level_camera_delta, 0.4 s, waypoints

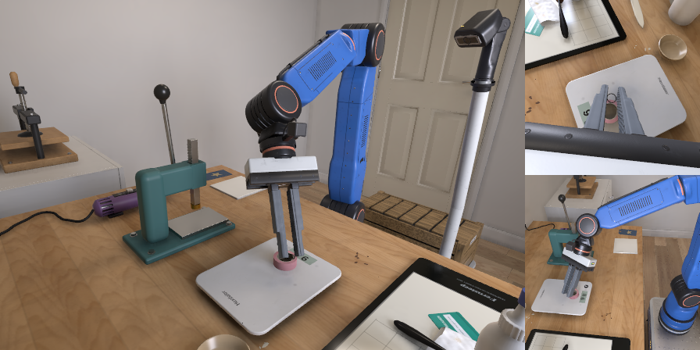R 58 316 481, 13 81 -57, -97 -1 -23, 17. Camera 380, 1 34 94, 100 -3 0

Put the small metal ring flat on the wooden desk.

R614502623503507500497
